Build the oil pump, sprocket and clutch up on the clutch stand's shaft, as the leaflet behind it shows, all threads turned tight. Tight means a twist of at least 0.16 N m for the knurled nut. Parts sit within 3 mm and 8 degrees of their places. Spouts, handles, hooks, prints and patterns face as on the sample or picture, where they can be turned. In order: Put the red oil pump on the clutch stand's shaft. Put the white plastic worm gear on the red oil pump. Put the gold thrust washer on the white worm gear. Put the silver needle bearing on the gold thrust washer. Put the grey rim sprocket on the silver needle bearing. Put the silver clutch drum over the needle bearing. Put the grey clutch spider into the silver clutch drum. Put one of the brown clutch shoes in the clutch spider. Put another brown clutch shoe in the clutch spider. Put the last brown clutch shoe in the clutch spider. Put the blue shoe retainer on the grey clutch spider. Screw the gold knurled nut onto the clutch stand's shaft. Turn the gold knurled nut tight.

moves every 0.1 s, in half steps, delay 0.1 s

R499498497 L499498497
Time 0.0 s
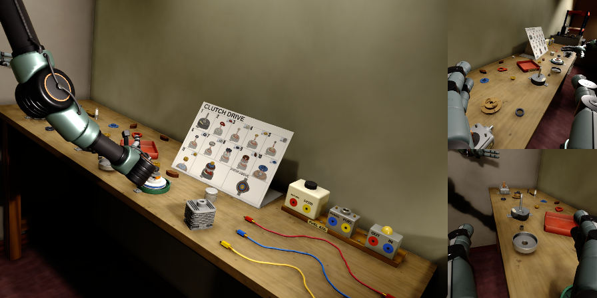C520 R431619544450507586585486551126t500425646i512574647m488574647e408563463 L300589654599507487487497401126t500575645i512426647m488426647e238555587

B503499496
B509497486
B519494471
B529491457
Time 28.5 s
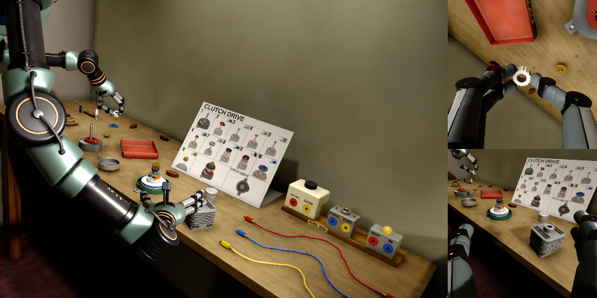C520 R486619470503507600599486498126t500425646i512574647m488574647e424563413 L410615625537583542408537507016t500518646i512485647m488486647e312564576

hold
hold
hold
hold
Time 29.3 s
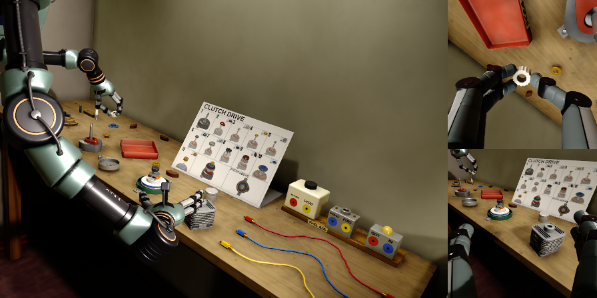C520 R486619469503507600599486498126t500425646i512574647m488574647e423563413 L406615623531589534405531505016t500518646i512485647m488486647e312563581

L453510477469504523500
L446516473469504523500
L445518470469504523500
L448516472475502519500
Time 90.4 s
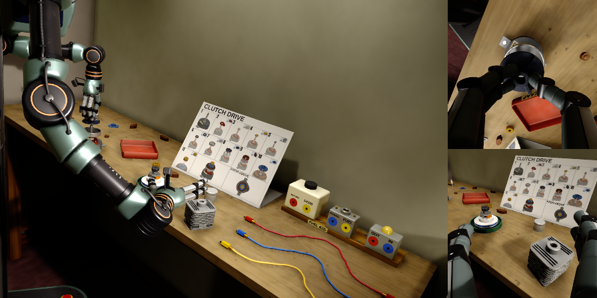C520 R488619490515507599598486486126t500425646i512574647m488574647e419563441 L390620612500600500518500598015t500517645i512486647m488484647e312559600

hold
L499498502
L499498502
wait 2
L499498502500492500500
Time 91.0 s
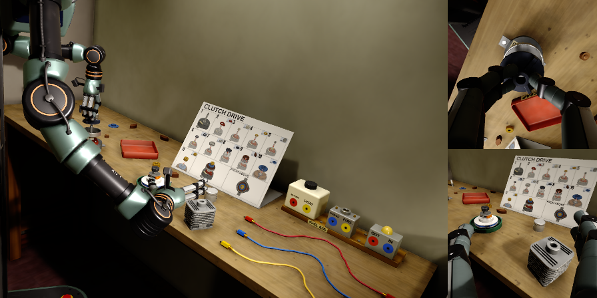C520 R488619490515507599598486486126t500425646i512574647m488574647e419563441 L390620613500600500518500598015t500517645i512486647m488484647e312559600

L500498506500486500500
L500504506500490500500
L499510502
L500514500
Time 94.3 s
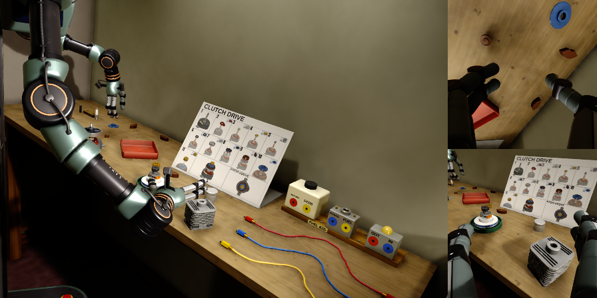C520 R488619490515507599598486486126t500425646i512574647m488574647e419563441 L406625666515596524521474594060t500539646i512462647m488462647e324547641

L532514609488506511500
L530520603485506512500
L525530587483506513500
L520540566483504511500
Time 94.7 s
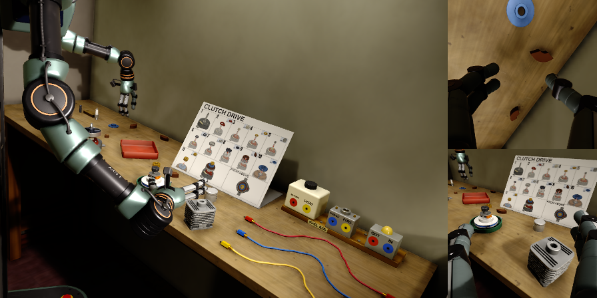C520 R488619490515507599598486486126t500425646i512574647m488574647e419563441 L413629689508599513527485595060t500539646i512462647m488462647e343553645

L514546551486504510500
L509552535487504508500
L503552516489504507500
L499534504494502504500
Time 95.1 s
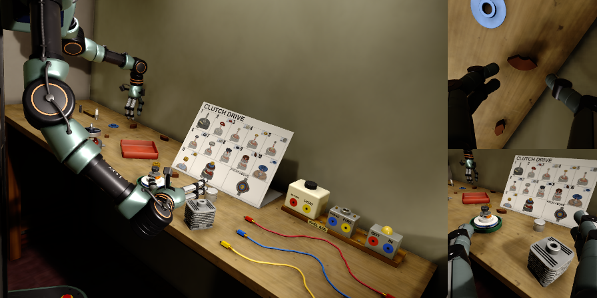C520 R488619490515507599598486486126t500425646i512574647m488574647e419563441 L416640698502600501531499595060t500539646i512462647m488462647e363555644

hold
hold
hold
hold
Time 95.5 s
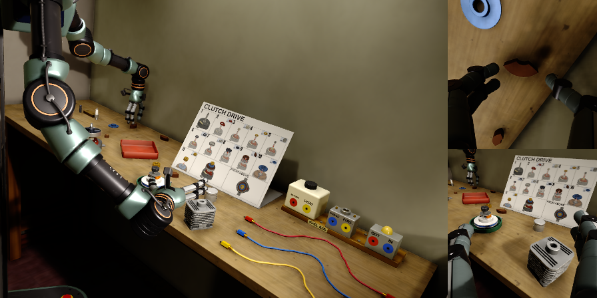C520 R488619490515507599598486486126t500425646i512574647m488574647e419563441 L416643698501600500531500595060t500539646i512462647m488462647e365555644

hold
L497498497
hold
hold
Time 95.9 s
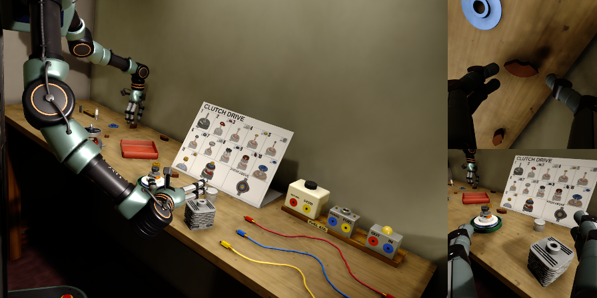C520 R488619490515507599598486486126t500425646i512574647m488574647e419563441 L416643698501600500531500595060t500539646i512462647m488462647e365555644

hold
L500502500
L503508499500502500500
L503516499
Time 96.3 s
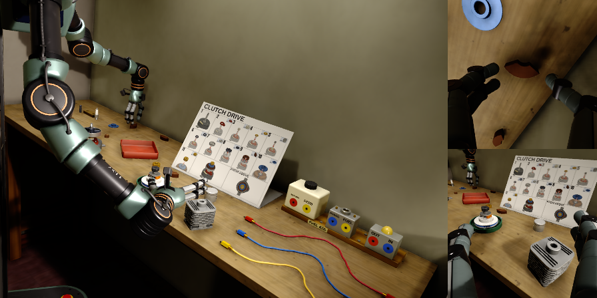C520 R488619490515507599598486486126t500425646i512574647m488574647e419563441 L416643698501600500532500595060t500539646i512462647m488462647e366555644

L501520498
L501518498
L499514497
L498506499
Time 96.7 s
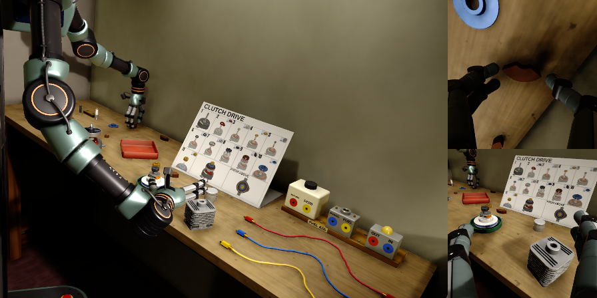C520 R488619490515507599598486486126t500425646i512574647m488574647e419563441 L417648698500600500532500595060t500539646i512462647m488462647e369556643

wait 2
Lt500496500i500504500m500504500
Lt500495500i500505500m500505500
Lt500495500i500505500m500505500
Lt500495500i500505500m500505500
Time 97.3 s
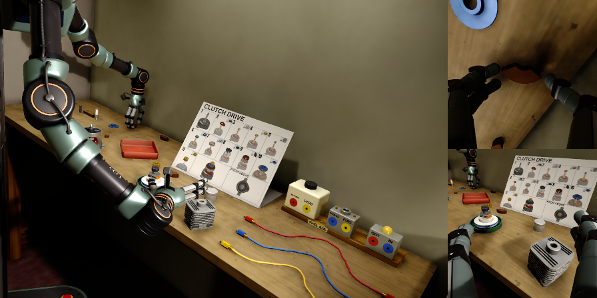C520 R488619490515507599598486486126t500425646i512574647m488574647e419563441 L417648698500600500532500595054t500536646i512465647m488466647e370556643

Lt500498499i500502499m500502499
Lt500497499i500503499m500502499
hold
Lt500495500i500505500m500503500
hold
Li500505499m500502500
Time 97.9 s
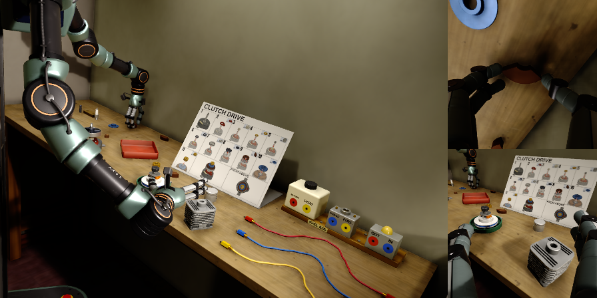C520 R488619490515507599598486486126t500425646i512574647m488574647e419563441 L417648698500600500532500595047t500533646i512466647m488471646e370556643

Lt500495499i500506499m500501500
L498494499i500507499m500501500
L498474499
L497450497
L492438487508502496500
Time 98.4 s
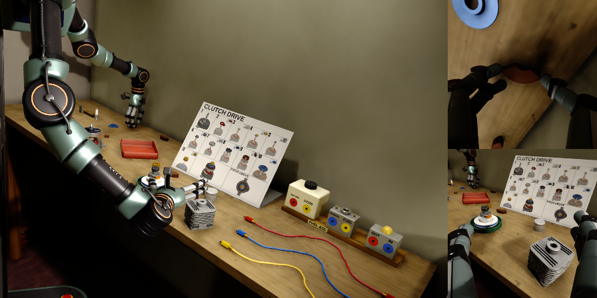C520 R488619490515507599598486486126t500425646i512574647m488574647e419563441 L417645698500600500532500595047t500533645i512466647m488472646e365555644

L490440473513502494500
L487440464516504491500
L486446449518504489500
L484456431518506489500
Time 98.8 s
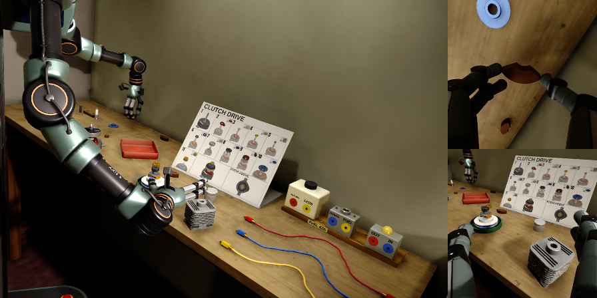C520 R488619490515507599598486486126t500425646i512574647m488574647e419563441 L415632693505599510534489593046t500533645i512466647m488472646e345554644

L481462415518506489500
L477470401517508487500
L474478392513508487500
L473480389510508491500
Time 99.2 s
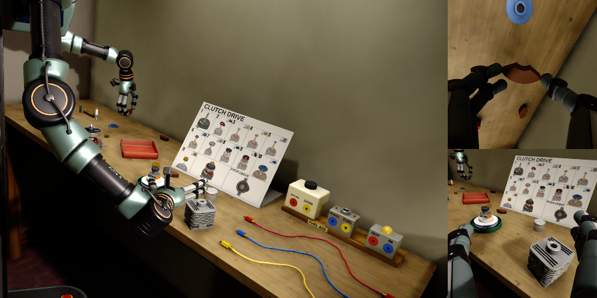C520 R488619490515507599598486486126t500425646i512574647m488574647e419563441 L411625674514596523537474589046t500533645i512466647m488472646e326548641

L473482393505506493500
L473482393499506496500
L474484392496508501500
L475484394490508505500
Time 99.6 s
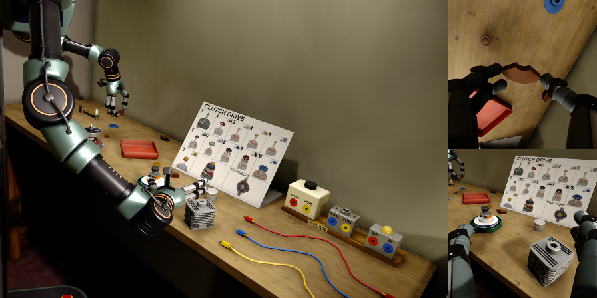C520 R488619490515507599598486486126t500425646i512574647m488574647e419563441 L405622652519595525540469587046t500533645i512466647m488472646e316549631

L475486396485508507500
L473488395482508511500
L474492398480508516500
L476494397478508520500
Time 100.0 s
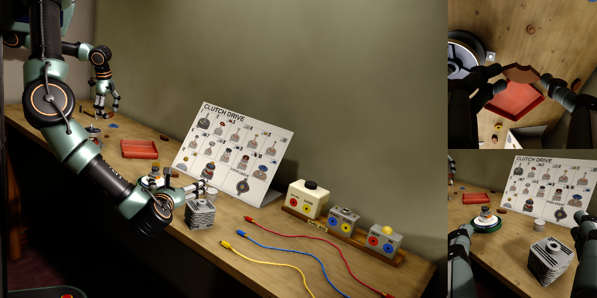C520 R488619490515507599598486486126t500425646i512574647m488574647e419563441 L400619629514598514546481587046t500533645i512466647m488472646e313557613

L480498404480506521500
L482500422486504516500
L487502447490504511500
L491502476
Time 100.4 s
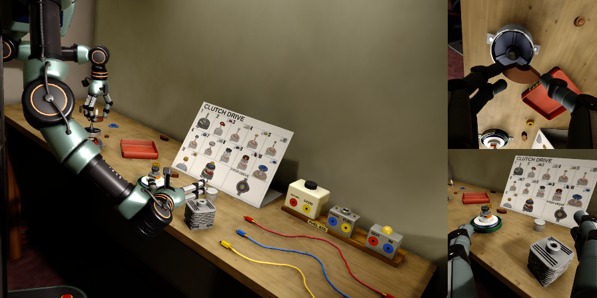C520 R488619490515507599598486486126t500425646i512574647m488574647e419563441 L396619610502600501551498586046t500533645i512466647m488472646e318564589

hold
hold
hold
hold
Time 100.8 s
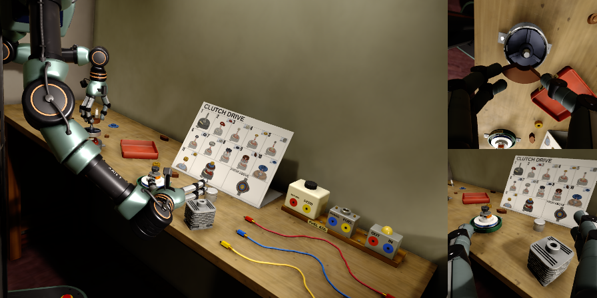C520 R488619490515507599598486486126t500425646i512574647m488574647e419563441 L395620609500600499552500586046t500533645i512466647m488472646e319564588

hold
L500498500
hold
L499500502
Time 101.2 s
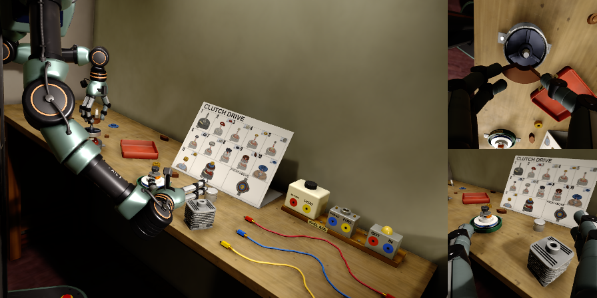C520 R488619490515507599598486486126t500425646i512574647m488574647e419563441 L395620609500600500552500586046t500533645i512466647m488472646e319564588

hold
hold
L499498502500492500500
L501502504500486500500
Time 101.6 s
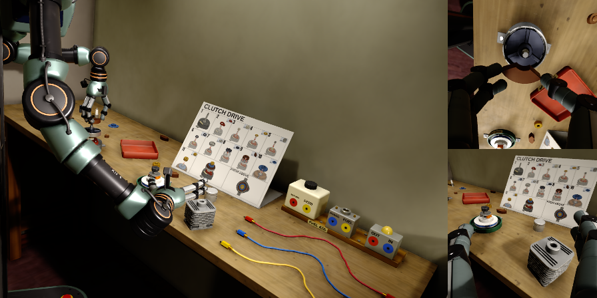C520 R488619490515507599598486486126t500425646i512574647m488574647e419563441 L396620609500600499551500586046t500533645i512466647m488472646e319564588

L501518504
L499534504500496500500
L497532501
L498518499
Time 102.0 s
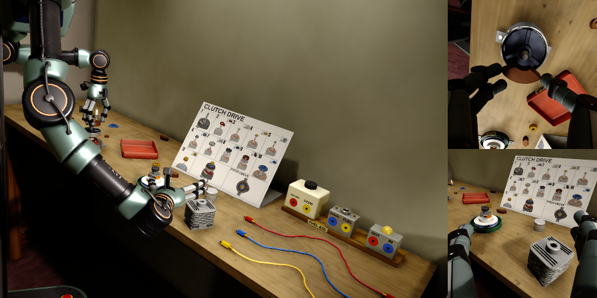C520 R488619490515507599598486486126t500425646i512574647m488574647e419563441 L396625610500600499546500589046t500533645i512466647m488472646e319565588

hold
L499500502
hold
hold
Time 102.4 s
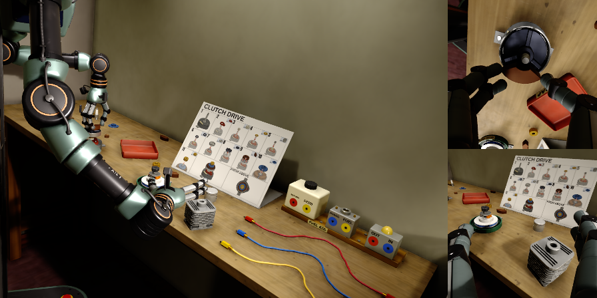C520 R488619490515507599598486486126t500425646i512574647m488574647e419563441 L396626610500600500546500589046t500533645i512466647m488472646e320565588

L498500499
L496502499500502500500
L496506501
L497510501
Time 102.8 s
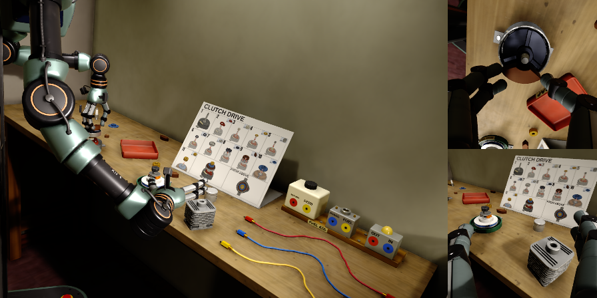C520 R488619490515507599598486486126t500425646i512574647m488574647e419563441 L396627610500600500546500589046t500533645i512466647m488472646e320565588

L497510501
L500510500
L500510500
L498510499
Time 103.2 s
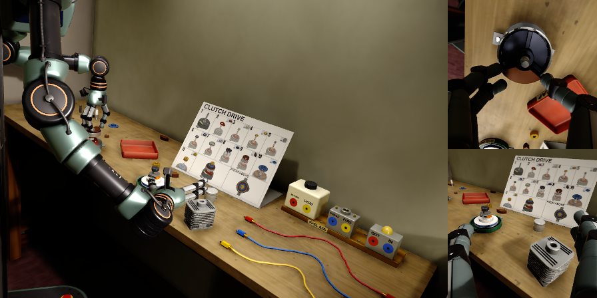C520 R488619490515507599598486486126t500425646i512574647m488574647e419563441 L396629610500600500546500589046t500533645i512466647m488472646e320565587

L496506499500506500500
L496500499501512498500
L496498499501516498500
L496498499500514500500
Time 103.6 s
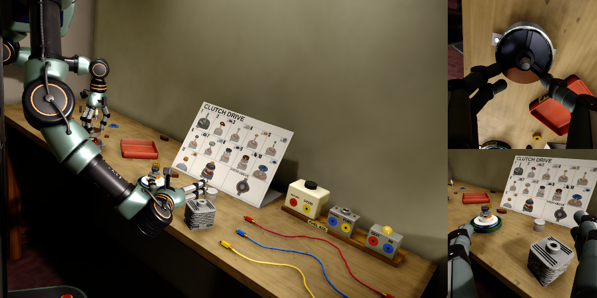C520 R488619490515507599598486486126t500425646i512574647m488574647e419563441 L396630609501600500551500586046t500533645i512466647m488472646e320564586

L497500501500504500500
L499500502500494500500
hold
hold
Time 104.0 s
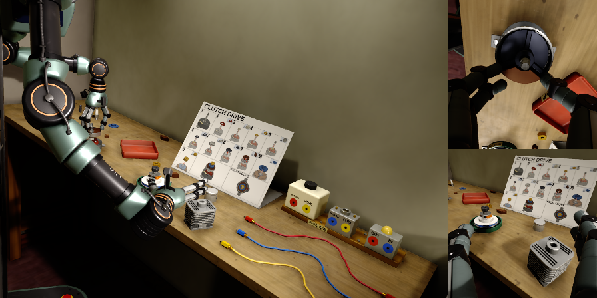C520 R488619490515507599598486486126t500425646i512574647m488574647e419563441 L395630609500600500553500585046t500533645i512466647m488472646e320565586

hold
Lt500498500i500504500
Lt500499500i500501500
Lt500501500i500499500m500498500
Lt500503500i500497500m500497500
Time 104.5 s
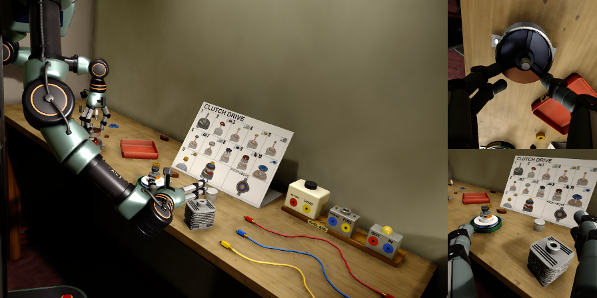C520 R488619490515507599598486486126t500425646i512574647m488574647e419563441 L396630609500600500552500585047t500533646i512466647m488472646e320565586

Lt500504500i500496500m500495500
hold
Li500500499m500495500
hold
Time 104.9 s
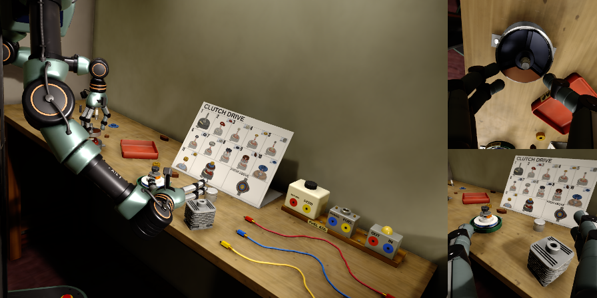C520 R488619490515507599598486486126t500425646i512574647m488574647e419563441 L396630609500600500552500585055t500537646i512462647m488468646e320565586

hold
Lm500498500
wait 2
L497490501t500502500i500498501m500497501
L497480501
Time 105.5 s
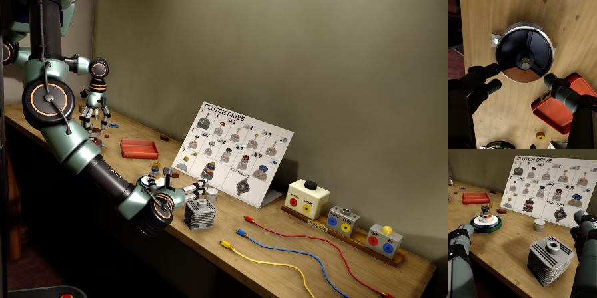C520 R488619490515507599598486486126t500425646i512574647m488574647e419563441 L396630609500600500552500585056t500537646i512464646m488464646e320564586

L497462501i500498500m500498500
L499452502501498498500
L509462511505486493500
L521484524507474486500
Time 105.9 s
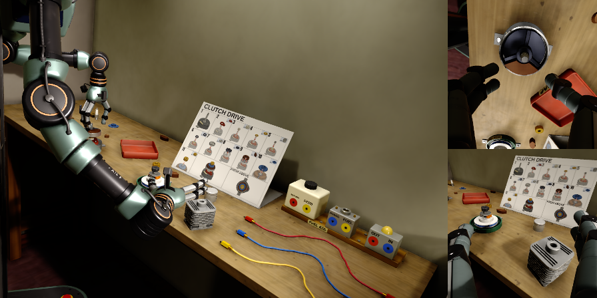C520 R488619490515507599598486486126t500425646i512574647m488574647e419563441 L396622610502600500551499586060t500539646i512462647m488462646e318564588

L533494539508470482500
L542498549508468482500
L552500558508468484500
L557502562506468483500
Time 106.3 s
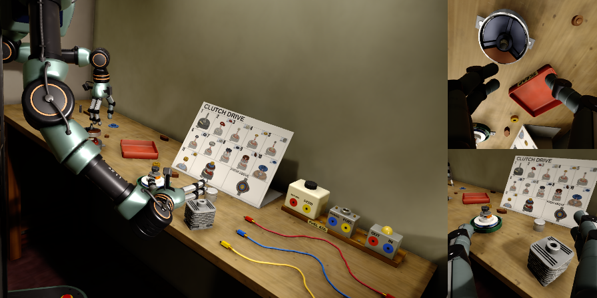C520 R488619490515507599598486486126t500425646i512574647m488574647e419563441 L404621618513599508530488595060t500539646i512462646m488462646e320565597

L559502563505466485500
L562504566503464484500
L562506566503466486500
L561508568500466487500
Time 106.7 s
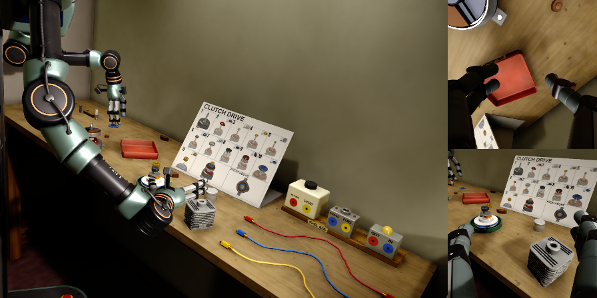C520 R488619490515507599598486486126t500425646i512574647m488574647e419563441 L417622632520597515504484599060t500539646i512462646m488462646e329568607

L565510569497464490500
L565510569494464494500
L565510569493464495500
L565510569492464499500
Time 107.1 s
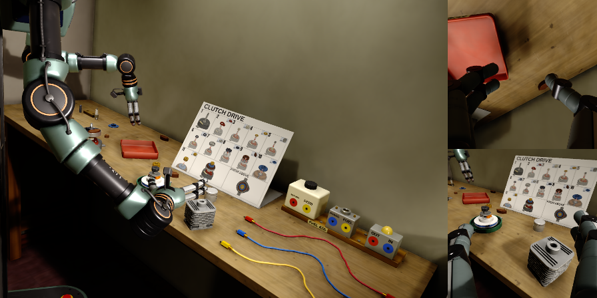C520 R488619490515507599598486486126t500425646i512574647m488574647e419563441 L431625647521596518477487596060t500539646i512462646m488462646e345570616

L563510568489466501500
L563512568489466502500
L558520565487466506500
L554528557487466508500
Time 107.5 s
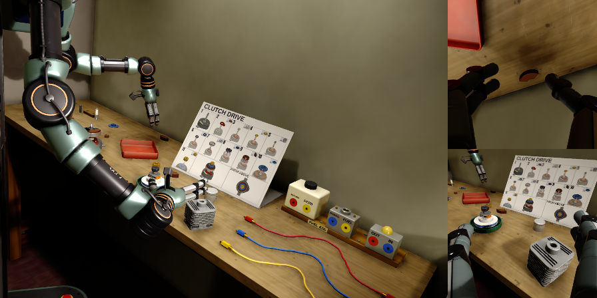C520 R488619490515507599598486486126t500425646i512574647m488574647e419563441 L445628662516598515453494588060t500539646i512462646m488462646e365569623

L546540550487468508500
L537548540489470509500
L521550524491476507500
L509548510494482506500
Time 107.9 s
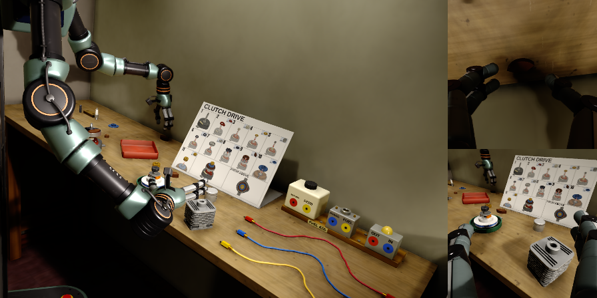C520 R488619490515507599598486486126t500425646i512574647m488574647e419563441 L455637672506599508434498575060t500539646i512462646m488462646e385562627

L497532501497490503500
hold
hold
hold
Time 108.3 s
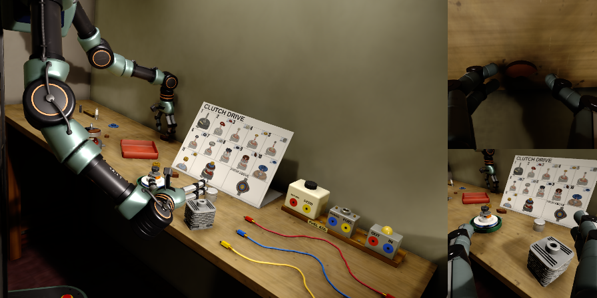C520 R488619490515507599598486486126t500425646i512574647m488574647e419563441 L455642672504600506430499571060t500539646i512462646m488462646e389561627

hold
hold
L499504496
L498510493500502500500
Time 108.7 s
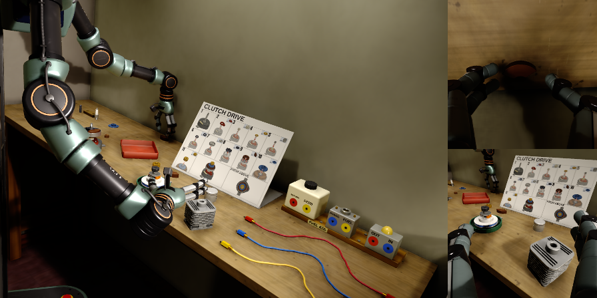C520 R488619490515507599598486486126t500425646i512574647m488574647e419563441 L455643672504600506430498571060t500539646i512462646m488462646e389561627

L498518493
L497520497500502500500
L499518497
L500514500
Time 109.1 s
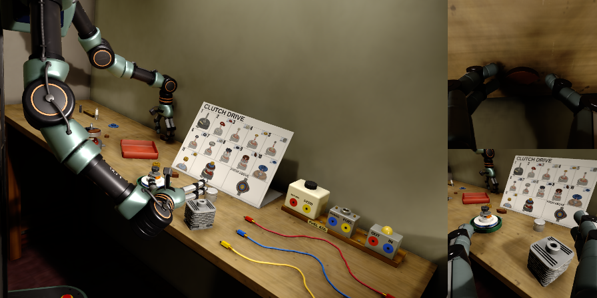C520 R488619490515507599598486486126t500425646i512574647m488574647e419563441 L455647671504600506431498572060t500539646i512462646m488462646e391560627

L498508499
hold
hold
hold
hold
